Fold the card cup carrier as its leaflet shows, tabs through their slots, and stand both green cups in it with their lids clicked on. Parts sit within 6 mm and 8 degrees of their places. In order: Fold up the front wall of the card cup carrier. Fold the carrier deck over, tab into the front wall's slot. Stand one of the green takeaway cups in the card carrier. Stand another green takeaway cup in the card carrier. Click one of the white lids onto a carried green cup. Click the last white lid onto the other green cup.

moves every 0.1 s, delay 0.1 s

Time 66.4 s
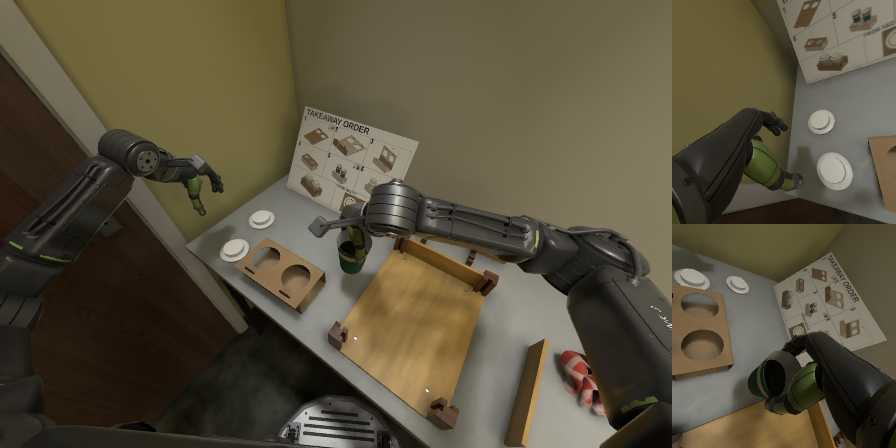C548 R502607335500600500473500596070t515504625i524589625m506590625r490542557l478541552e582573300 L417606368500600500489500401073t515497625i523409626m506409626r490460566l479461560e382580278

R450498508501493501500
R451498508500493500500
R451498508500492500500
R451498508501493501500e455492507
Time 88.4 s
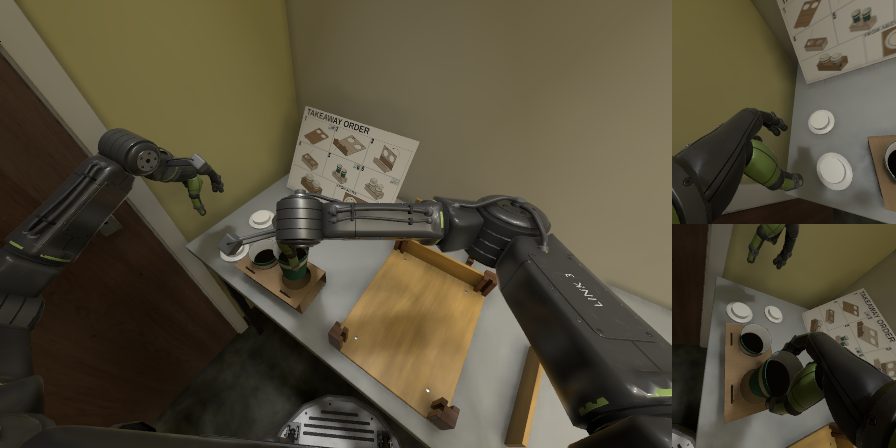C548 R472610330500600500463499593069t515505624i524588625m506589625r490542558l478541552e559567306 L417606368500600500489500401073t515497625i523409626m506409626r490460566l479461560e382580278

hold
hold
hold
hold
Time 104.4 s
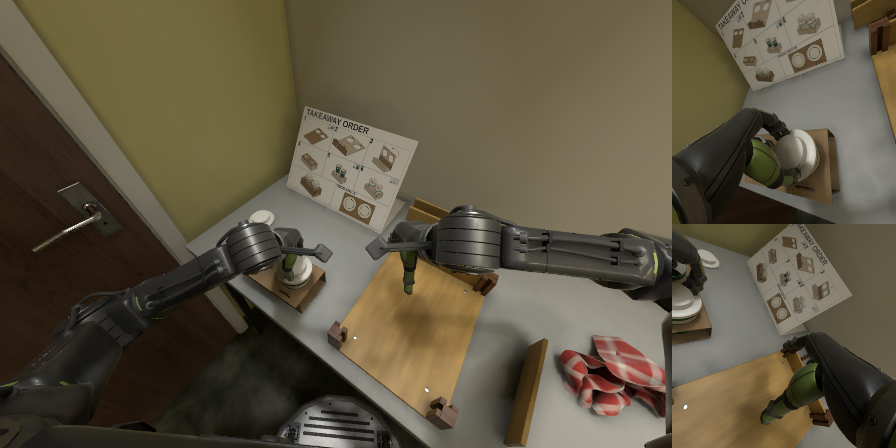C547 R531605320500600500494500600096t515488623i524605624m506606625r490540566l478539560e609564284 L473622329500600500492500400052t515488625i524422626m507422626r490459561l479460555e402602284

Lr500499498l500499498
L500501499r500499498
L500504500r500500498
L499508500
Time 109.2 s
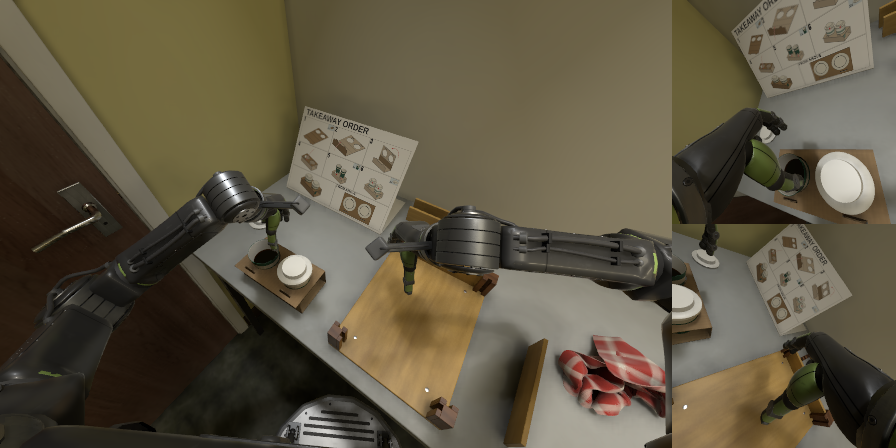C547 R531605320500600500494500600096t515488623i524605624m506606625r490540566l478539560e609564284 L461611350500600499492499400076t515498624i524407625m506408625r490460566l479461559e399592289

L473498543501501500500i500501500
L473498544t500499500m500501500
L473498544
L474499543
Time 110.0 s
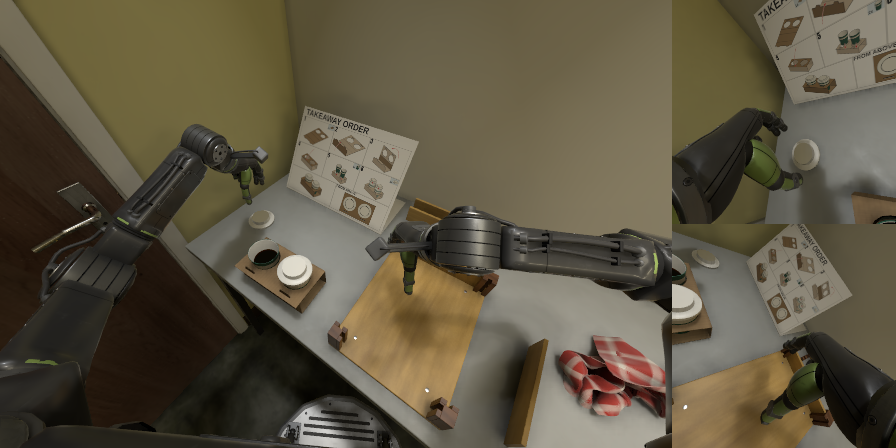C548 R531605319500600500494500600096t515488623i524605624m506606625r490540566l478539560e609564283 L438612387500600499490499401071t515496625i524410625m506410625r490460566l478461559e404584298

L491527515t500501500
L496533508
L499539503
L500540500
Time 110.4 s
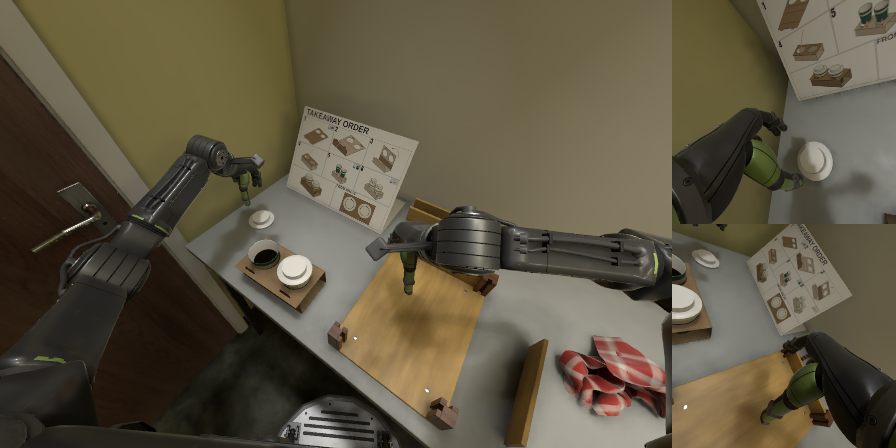C548 R531605319500600500494500600096t515488623i524605624m506606625r490540566l478539560e609564283 L435625394500600500490500401073t515497625i524409625m506409625r490459566l478461559e408588298

L500533498
L501524498
L501512499
hold
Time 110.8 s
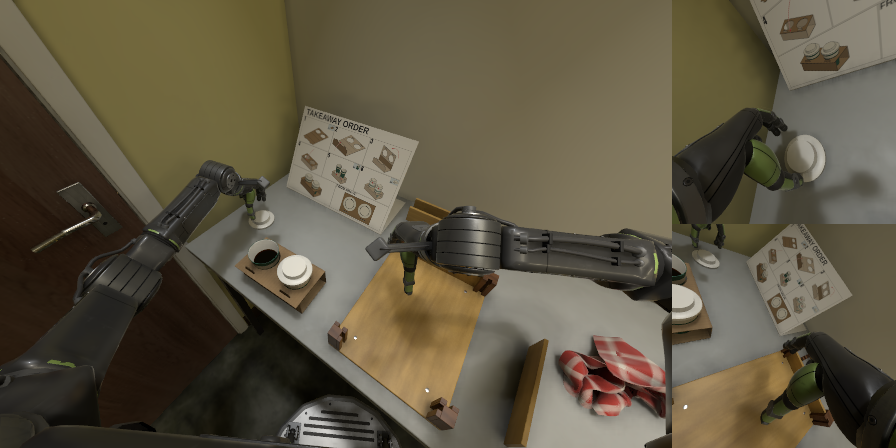C548 R531605319500600500494500600096t515488623i524605624m506606625r490540566l478539560e609564283 L435639394500600500490500401073t515497625i524409625m506409625r490459566l478461559e410592297

L500498499
hold
hold
hold
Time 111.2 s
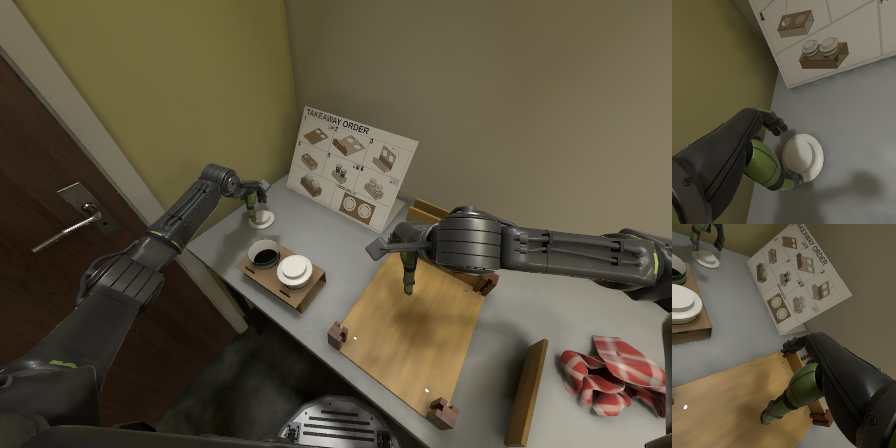C548 R531605319500600500494500600096t515488623i524605624m506606625r490540566l478539560e609564283 L435639394500600500490500401073t515497625i524409625m506409625r490459566l478461559e410592297

L501508497e500500500
L502517496t500495500i500506500m500506500
L501519497t500489500i500512500m500512500
L501515498t500489500i500511500m500511500
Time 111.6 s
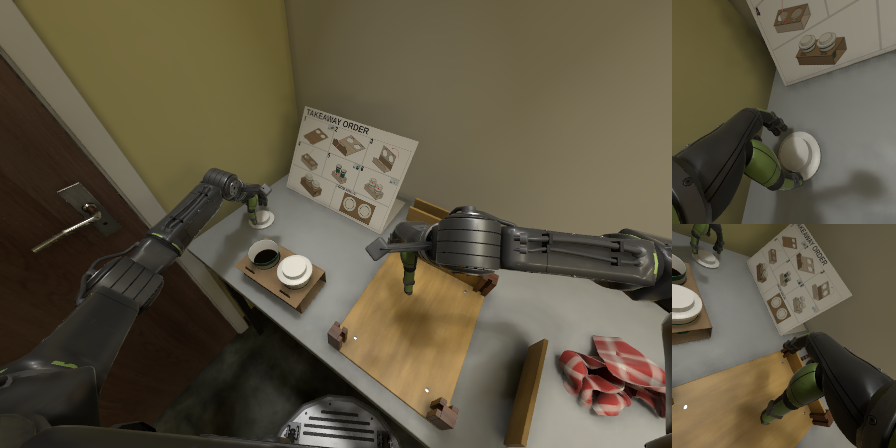C547 R531605319500600500494500600096t515488623i524605624m506606625r490540566l478539560e609564283 L435644393500600500490500401067t515494625i524413625m506413625r490459566l478461559e410593296

L501508498t500498500i500501500m500501500
L501502499t500494500i500502500m500502500r500500497l501500498
hold
Lt500493500i500503500r500500497l501500497
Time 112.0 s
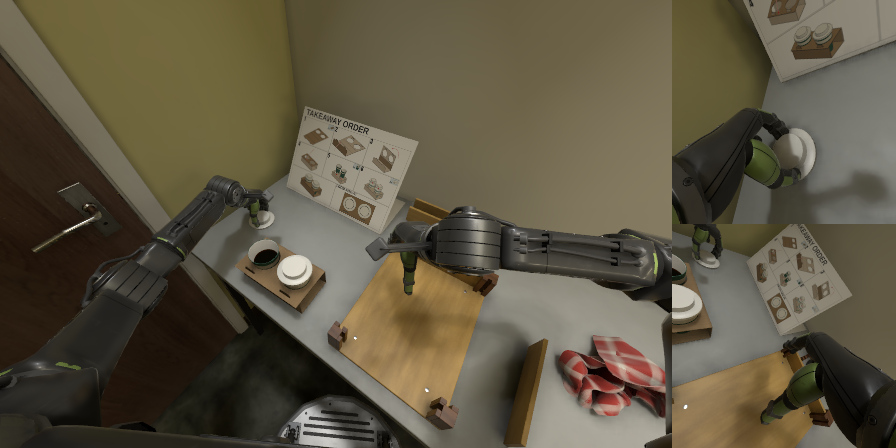C547 R531605320500600500494500600096t515488623i524605624m506606625r490540566l478539560e609564284 L435647393500600500490500401055t515488625i524419626m506419625r490459564l479461558e411594296

Lt500493499i500504499m500504499r500500497
Ll500500498
Lr500500497l500500498
hold
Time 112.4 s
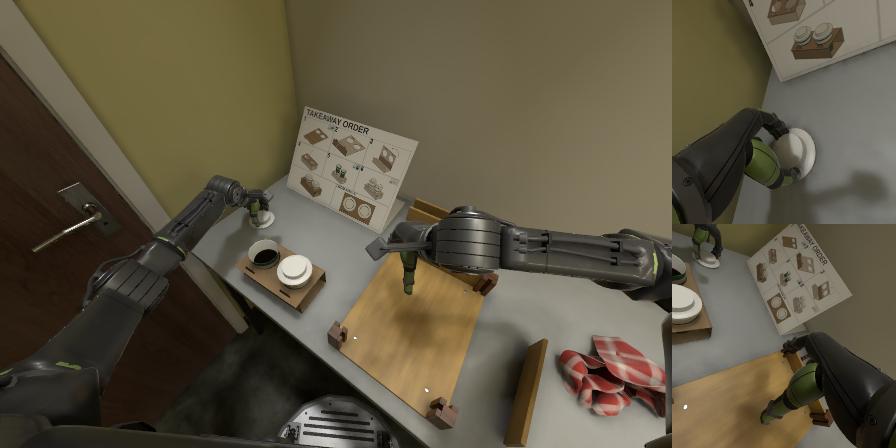C547 R531605320500600500494500600096t515488623i524605624m506606625r490540566l478539560e609564284 L435647393500600500490500401053t515488624i524420625m506420625r491460561l479461555e411594296

Lt501492500i499504500r499499497l500499498
L500500498
L500496498
L499491498m500504500r500499499l500499499
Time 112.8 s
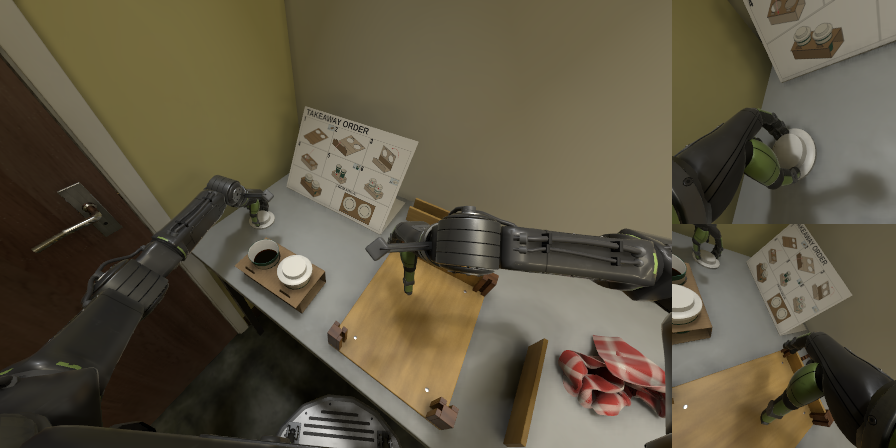C547 R531605320500600500494500600096t515488623i524605624m506606625r490540566l478539560e609564283 L435647393500600500490500401052t515487625i523420625m506420625r490459558l479460553e411594296

L500482499
L501477499
L500484499
hold
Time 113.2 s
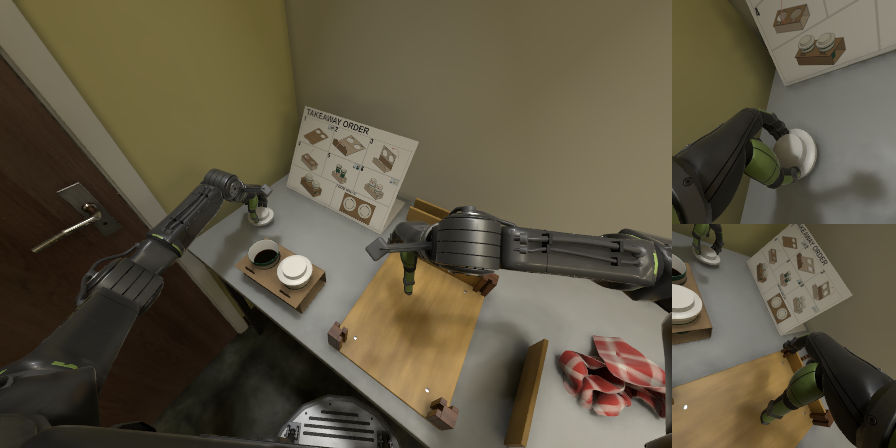C547 R531605319500600500494500600096t515488623i524605624m506606625r490540566l478539560e609564283 L435640393500600500490500401051t515486625i523420625m506421625r490458558l478459552e409592296

hold
hold
L501489499
L501479498t499492499i500504500m500504499
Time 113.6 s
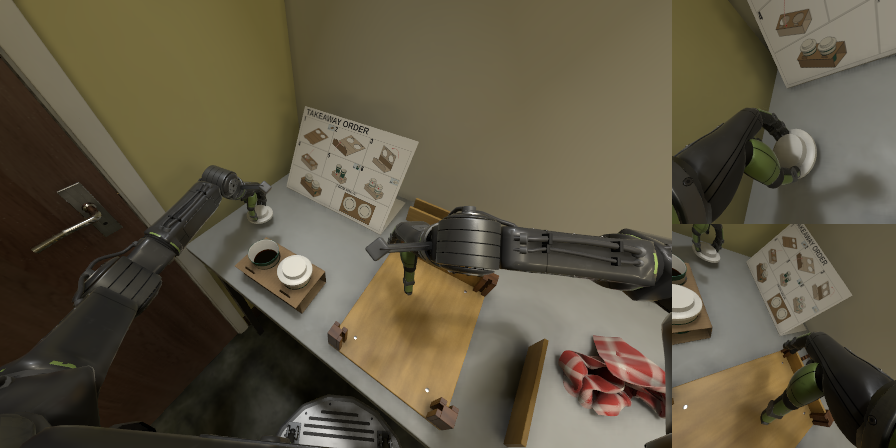C548 R531605319500600500494500600096t515488623i524605624m506606625r490540566l478539560e609564283 L435639393500600500490500401050t515486625i523421625m506421625r490458558l478459552e409592296

L500468498
L501463497
L501463493
L501467488
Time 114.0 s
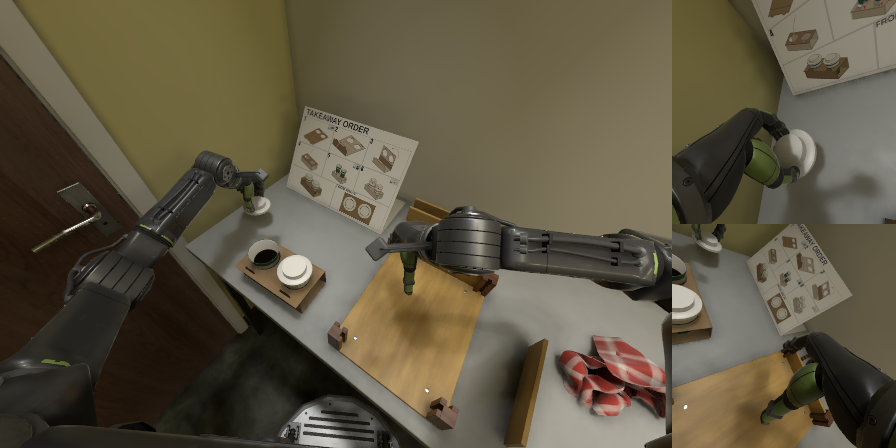C548 R531605319500600500494500600096t515488623i524605624m506606625r490540566l478539560e609564283 L435624392500600500490500401049t514486624i524421625m506421625r490458558l478459552e405588297

L501476479
L501483471
L502491462500499500500
L502496455t501494500e475504475
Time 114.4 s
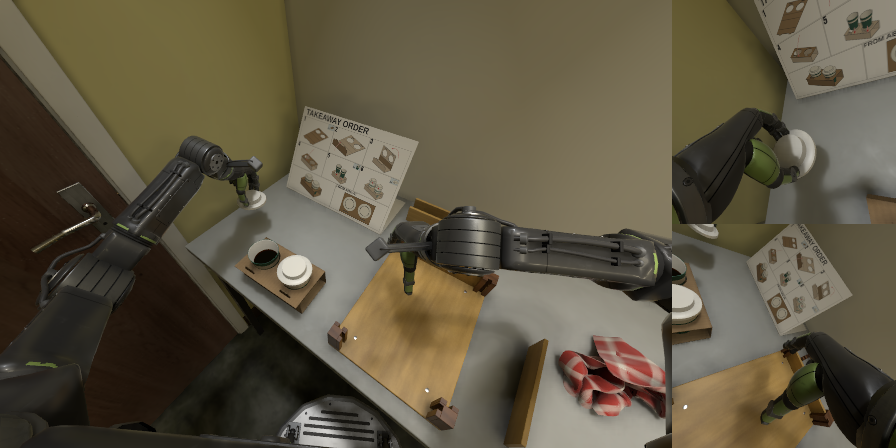C548 R531605319500600500494500600096t515488623i524605624m506606625r490540566l478539560e609564283 L436616380500600501491501400049t514485624i524421625m506421625r490458558l478459552e397588291

L502500453e474502473
L503500453
L503500452499499500500t501494499m500503500
L503500454r500500501l501500501
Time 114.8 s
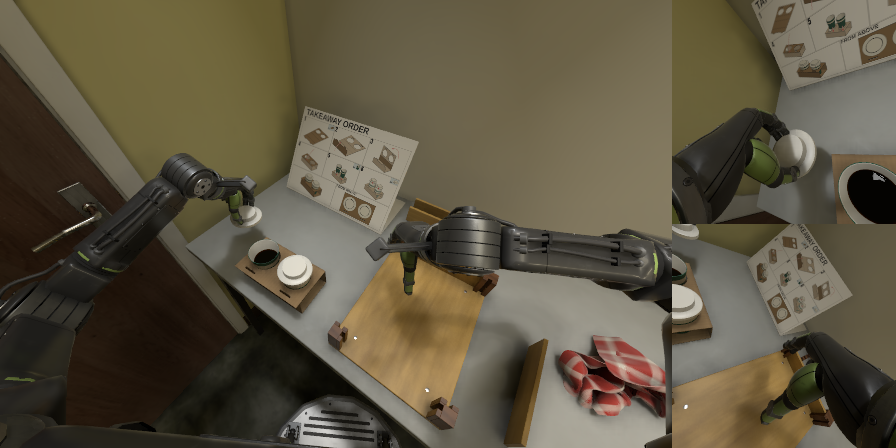C547 R531605319500600500494500600096t515488623i524605624m506606625r490540566l478539560e610564283 L437616362500600501491501400049t515486625i524421625m506422625r490458558l478459552e386588278

L502500463t500495499
L502500473
L501500485i500502500r500500501
Lm500502500l500500501
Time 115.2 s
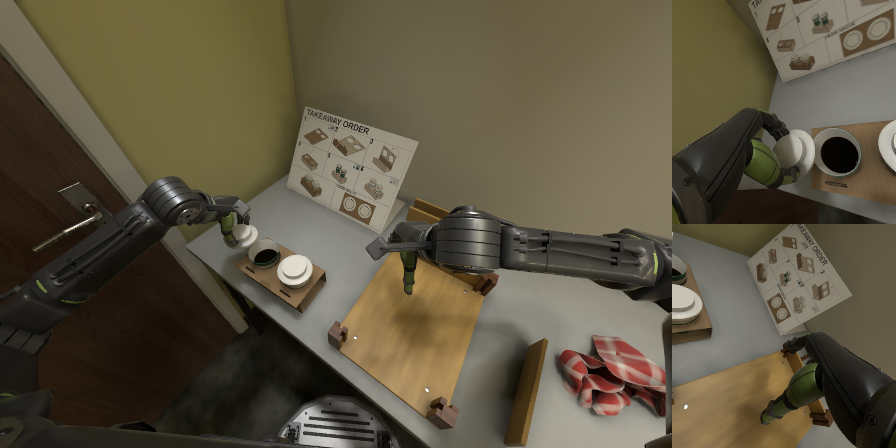C547 R531605320500600500494500600096t515488623i524605624m506606625r490540566l478539560e610564284 L437617348500600501492501400049t515486624i524422625m506422625r490458559l479459553e381587272

hold
Lt500495500
L502499499
L507500497
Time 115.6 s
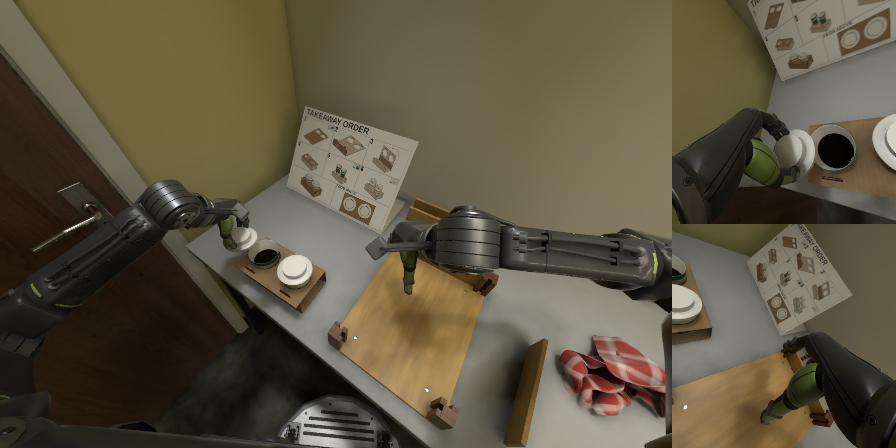C547 R531605320500600500494500600096t515488623i524605624m506606625r490540566l478539560e610564283 L437617347500600500492500400049t515486624i524421625m506422626r490458559l478459554e381587271

L513502495t500496500
L521504494r500500501
L527505492l501501501
L525506492t500495499
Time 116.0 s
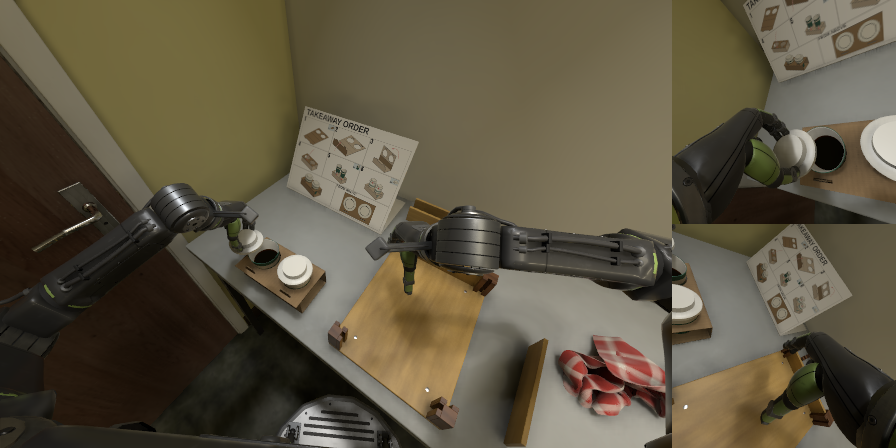C547 R531605320500600500494500600096t515488623i524605624m506606625r490540566l478539560e610564284 L444618346500600500492500400050t515486625i524421625m506422626r490458560l478459554e386591275

L520507493
L511508496r500500499
L504508498m500503499l500500499
L501505499t500492500i500503500
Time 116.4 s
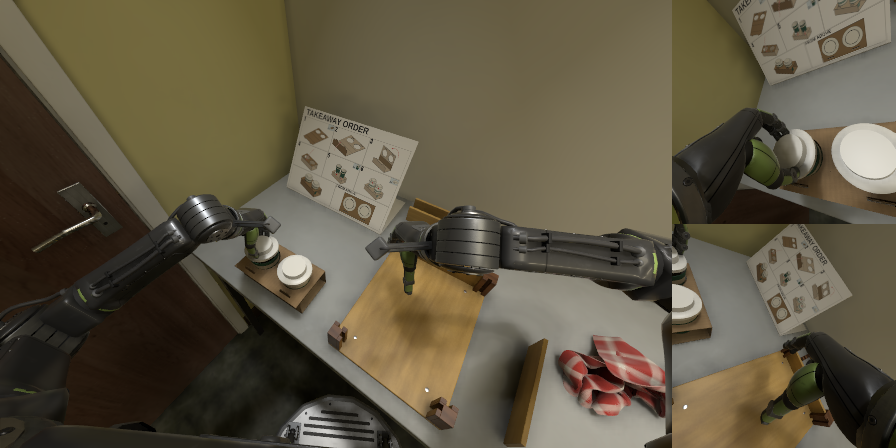C547 R531605320500600500494500600096t515488623i524605624m506606625r490540566l478539560e609564284 L451622343500600500492500400051t515487624i524421625m506421626r490458560l479460555e389595276

L500501499m500504499r500500499l500499499
Lr500499498l500499499
Lt501491499l500499499
L500499499
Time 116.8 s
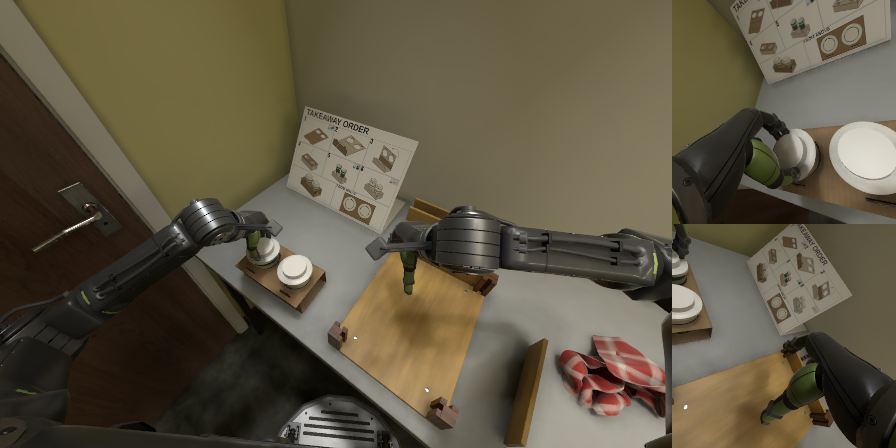C547 R531605320500600500494500600096t515488623i524605624m506606625r490540566l478539560e609564284 L451623343500600500492500400052t515488625i524420626m506421625r490458558l478459553e389595275

L500502500
L500506500
L500509500
L500511499
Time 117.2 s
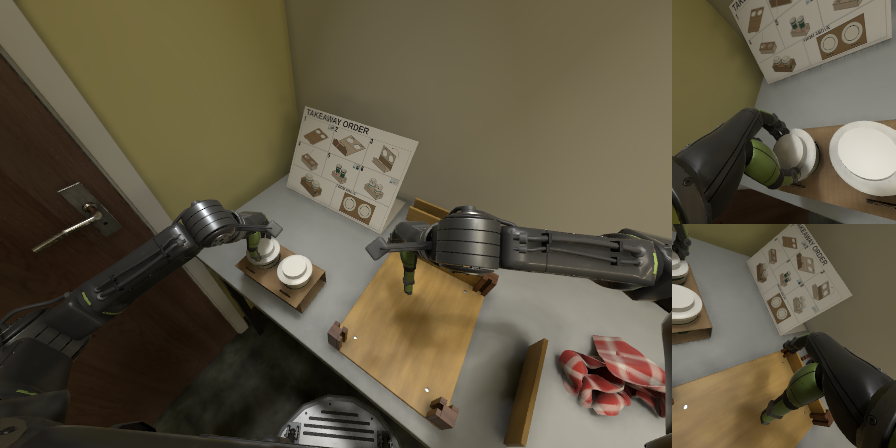C547 R531605320500600500494500600096t515488623i524605624m506606625r490540566l478539560e609564284 L451625344500600501492501400053t515488624i524421626m506421625r490457558l478459553e389595275

L500517499
L500521499
L500522498
L499522498
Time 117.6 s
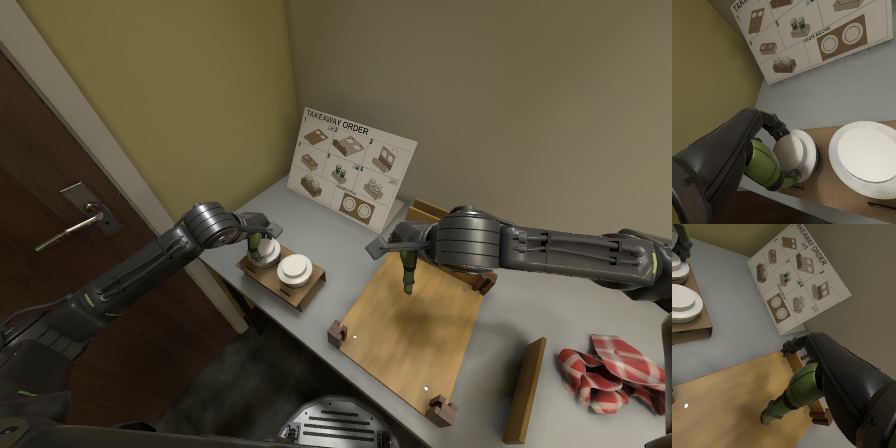C547 R531605320500600501494499600096t515488623i524605624m506606625r490540566l478539560e609564285 L451625346501600502492502400053t514490624i524422625m506422625r490457558l478459553e389596276

hold
L499521498
L499514497
L499507497
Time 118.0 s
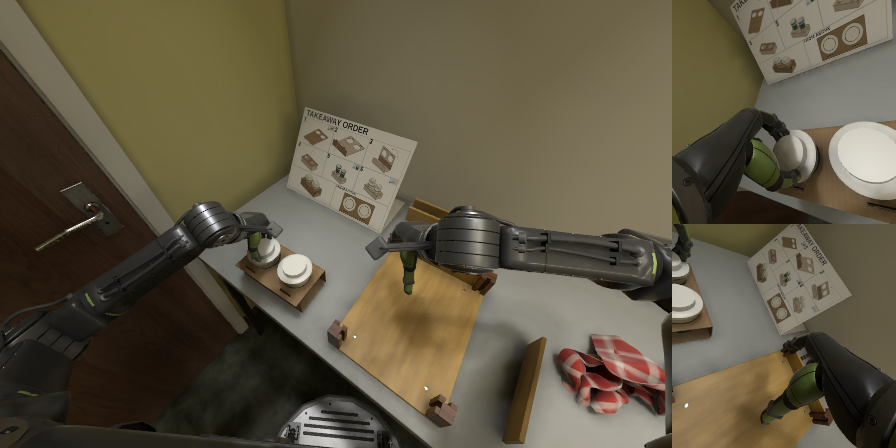C547 R531605320500600500494500600096t515488623i524605624m506606625r490540566l478539560e609564285 L451625345501600501492501400053t514489624i524422625m506422625r490457558l478459553e389596276

L500499498
L500492498
L500491498i499505499l500500499
hold
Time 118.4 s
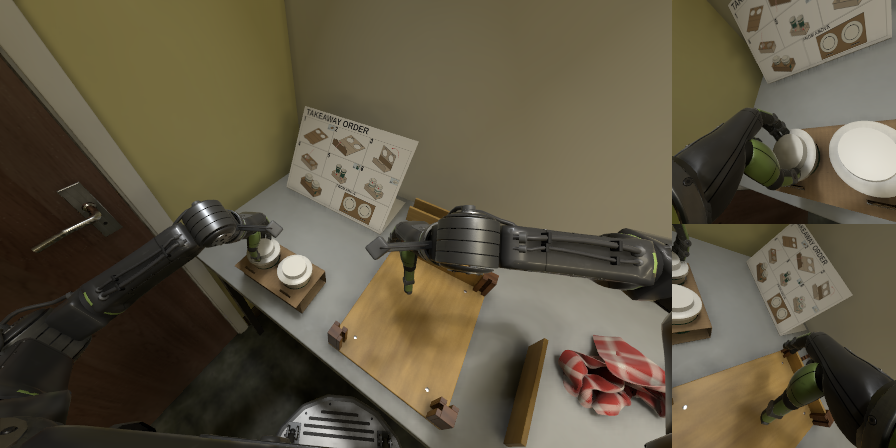C548 R531605320500600500494500600096t515488623i524605624m506606625r490540566l478539560e610564283 L451623344500600500492500400052t515488624i524420626m506421625r490457558l478459553e389595275

hold
hold
hold
hold
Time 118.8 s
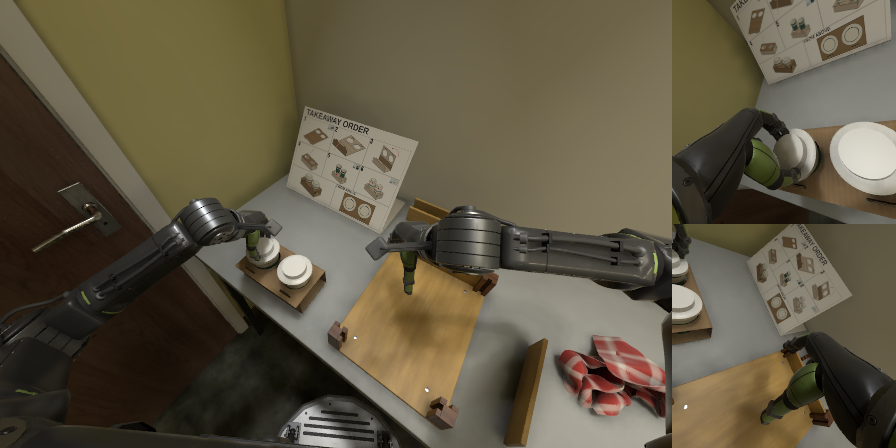C547 R531605320500600500494500600096t515488623i524605624m506606625r490540566l478539560e609564284 L451623344500600500492500400052t515488624i524421625m506421625r490457558l478459552e389595275

Lt499491500i500505500m500505499
hold
hold
hold
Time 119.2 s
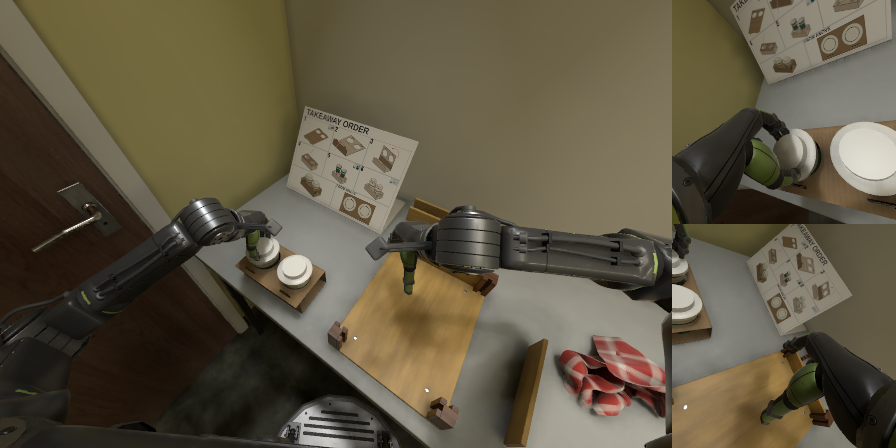C547 R531605320500600500494500600096t515488623i524605624m506606625r490540566l478539560e609564284 L451623344500600500492500400053t514488625i524421626m506421625r490457558l478459552e389595275

L501502499
L501505499
L500506499
L500505499t501493499i500503499m500504499
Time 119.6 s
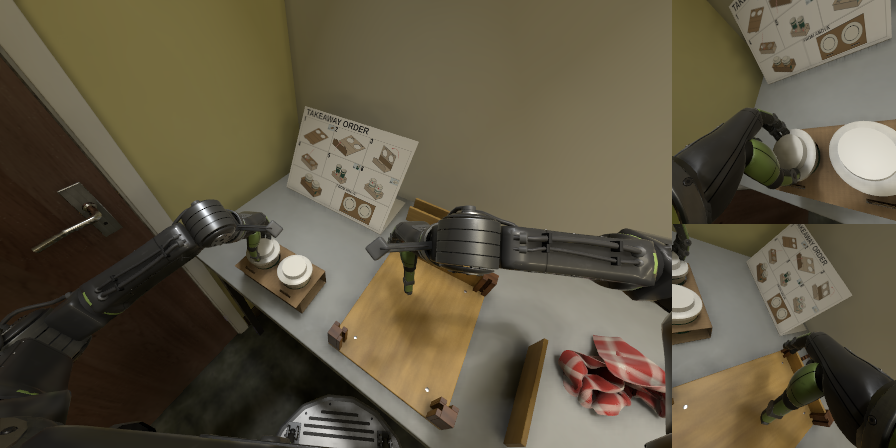C547 R531605320500600500494500600096t515488623i524605624m506606625r490540566l478539560e609564284 L451625344500600500492500400053t514488625i524421626m506421625r490457558l478459552e389596275

L500504499t500498500i500501500m500501500
Lt500501500i500499500m500499500
Lt500503500i500496500m500496500
Lt500505500i500494500m500494500
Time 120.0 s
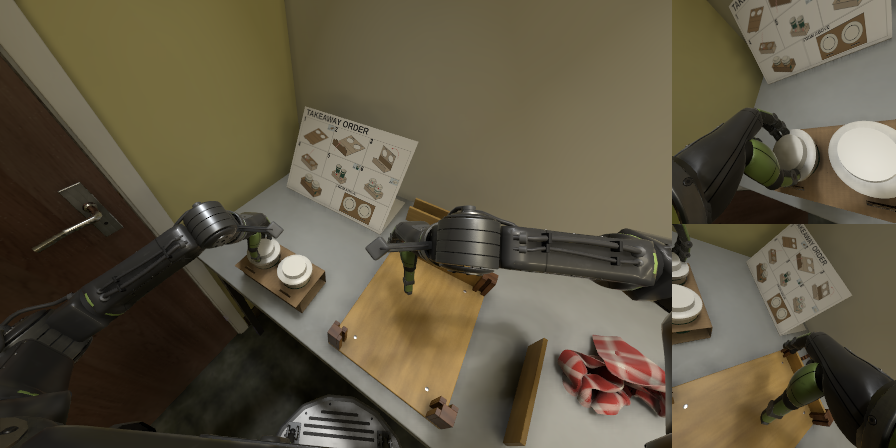C547 R531605320500600500494500600096t515488623i524605624m506606625r490540566l478539560e609564284 L451625344500600501492501400055t514490624i524420625m506420625r490457558l478459552e389596275

Lt501514500i500484500m500483500r500502503l500500502
Lt501515500i499483500m500482500r500502504l500500503
Lt501513499m500484499r500500504l500501504
Lt501503499i500499499m500489499r500500504l501502505
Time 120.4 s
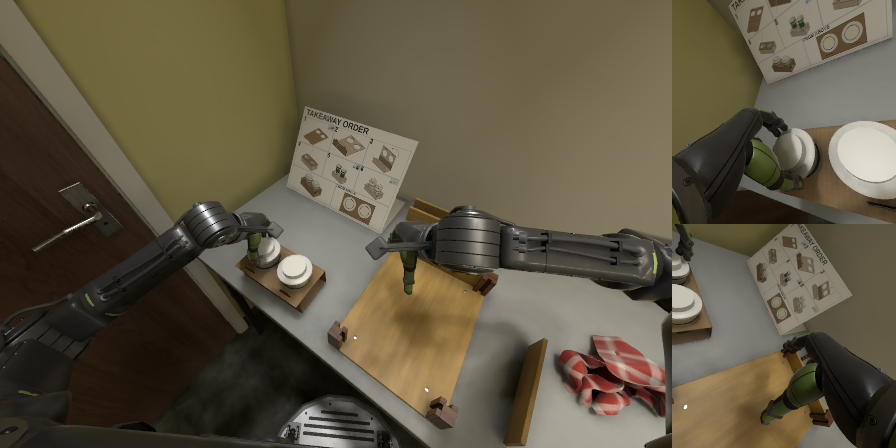C547 R531605320500600500494500600096t515488623i524605624m506606625r490540566l478539560e609564284 L451625344500600501492501400085t515504625i524404625m506404625r490459561l478459554e389596275

Lt500496500i500503500m500501500
L500497498m500506501l501501503
L500489498t500496500r500500502e498494504
L500480499t500498500
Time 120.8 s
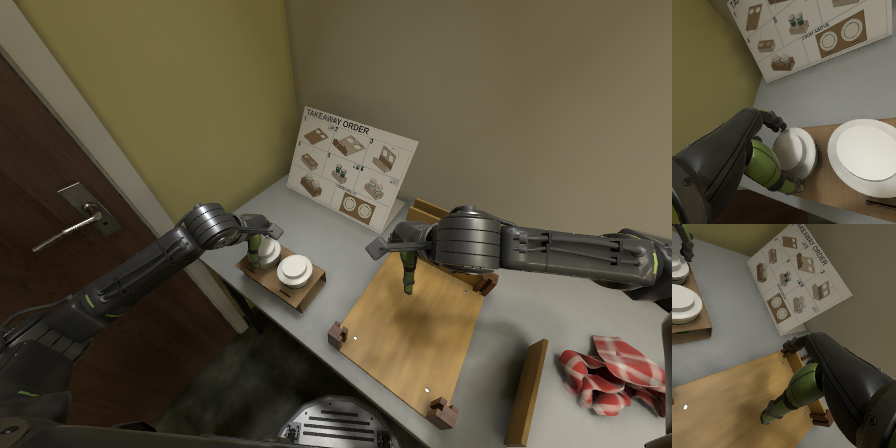C547 R531605320500600500494500600096t515488623i524605624m506606625r490540566l478539560e609564284 L451624344500600500492500400082t515502624i524405625m506404625r490459565l479461559e389595275

L499472500500501500500r500501501
L496467502500503500500t500503500i500497500m500498500
L491472506500508500500
L486481510499513500500t500505500i500495500m500495500
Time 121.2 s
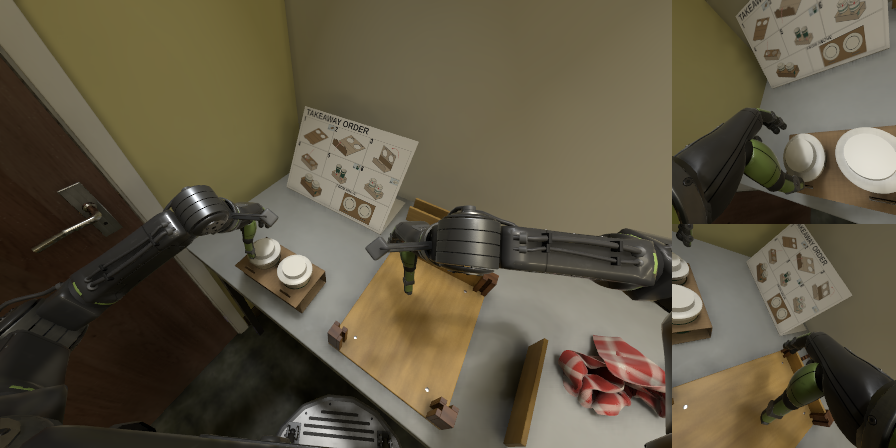C547 R531605320500600500494500600096t515488623i524605624m506606625r490540566l478539560e609564284 L449612345500600500486500401085t515503624i524403625m506404625r491460566l479461560e387590278

L481487513499516500500
L479491514500518500500t500504500i500496500m500495500
L479492515501518499500t500503500i500497500m500496500
L480491515501518499500t500504499i500496499m500495500
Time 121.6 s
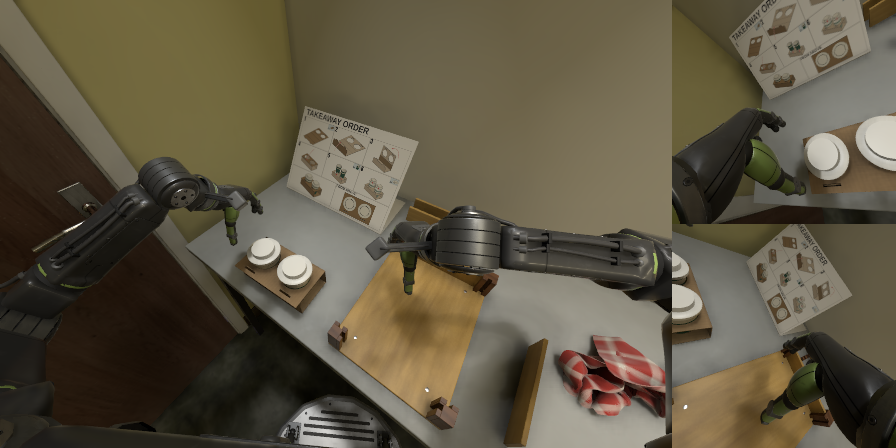C547 R531605320500600500494500600096t515488623i524605624m506606625r490540566l478539560e610564284 L440608352500600500461500408096t515509624i524397625m506398625r491460566l479461560e382584276

L480491515500518500500t500504499i500497499m500496500
L481492514500517500500
L488495508501510500500
hold
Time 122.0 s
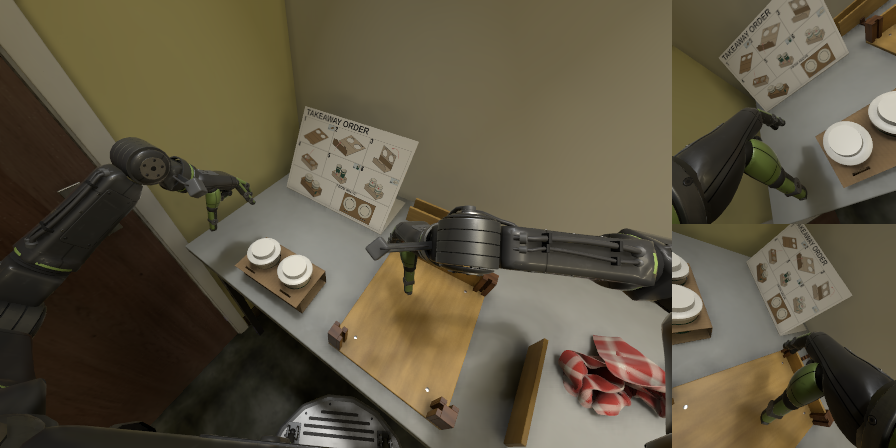C547 R531605320500600500494500600096t515488623i524605624m506606625r490540566l478539560e610564283 L433606358500600500442500419096t515512623i524396625m506394625r491460566l479461560e382581277

L500499498
hold
hold
L501499499
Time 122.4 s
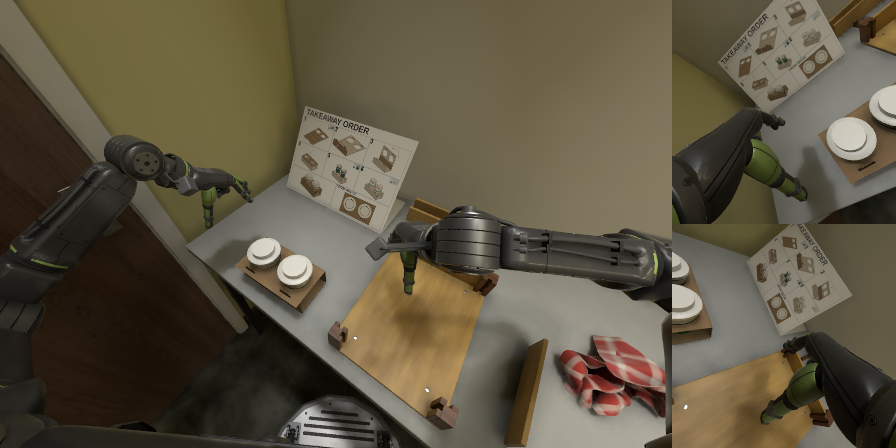C547 R531605320500600500494500600096t515488623i524605624m506606625r490540566l478539560e610564284 L433606358500600500441500419096t515513623i524396625m506394625r491460566l479461560e382581277

hold
L501499499500501500500
hold
hold
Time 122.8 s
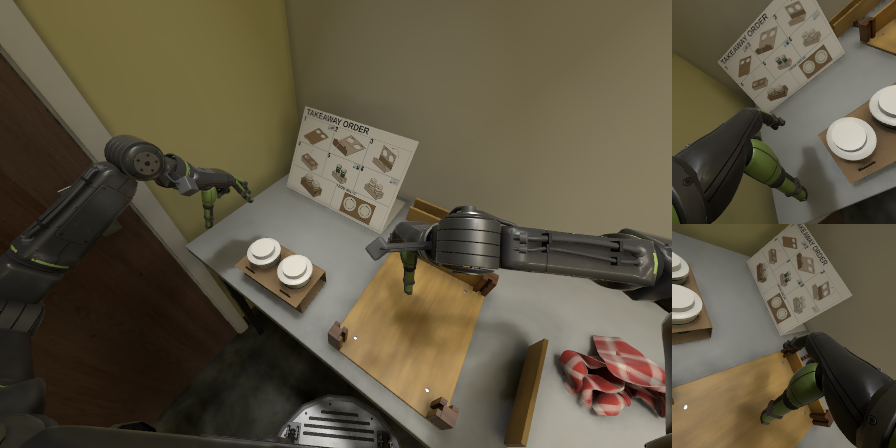C547 R531605320500600500494500600096t515488623i524605624m506606625r490540566l478539560e610564283 L433606358500600500440500420096t515513623i524396625m506394625r491460566l479461560e382581277

hold
hold
hold
hold
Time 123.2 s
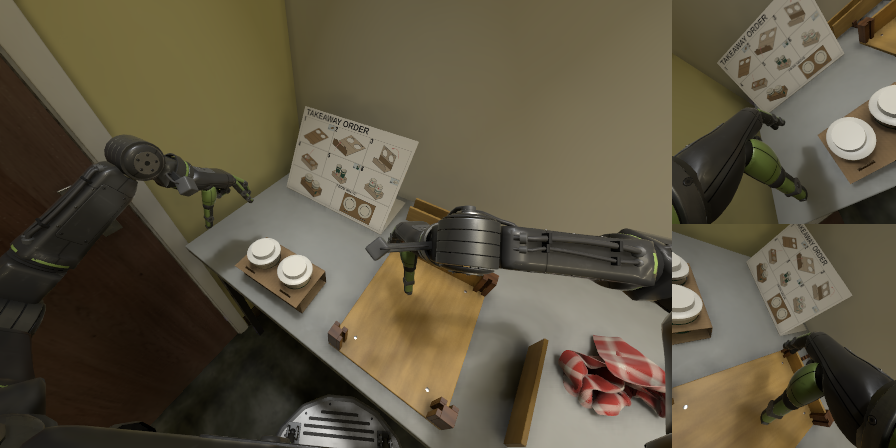C547 R531605320500600500494500600096t515488623i524605624m506606625r490540566l478539560e610564283 L433606358500600500440500420096t515513623i524396625m506394625r491460566l479461560e382581277

hold
hold
hold
hold
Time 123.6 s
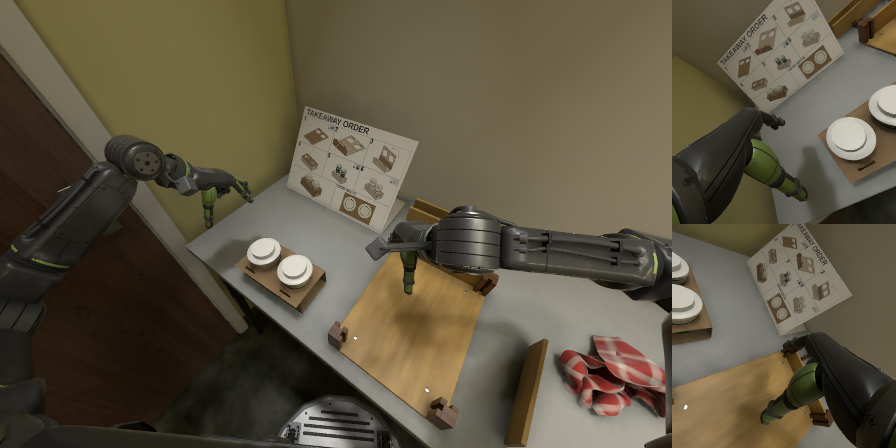C547 R531605320500600500494500600096t515488623i524605624m506606625r490540566l478539560e610564283 L433606358500600500440500420096t515513623i524396625m506394625r491460566l479461560e382581277

done
